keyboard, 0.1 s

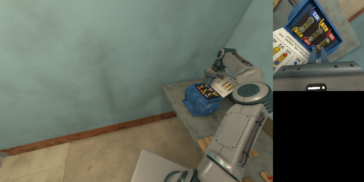R 526 528 581, 0 100 0, -93 0 36, 12. Base. Camera 749, 0 73 69, 100 0 0

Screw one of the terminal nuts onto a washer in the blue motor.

> f2 x12
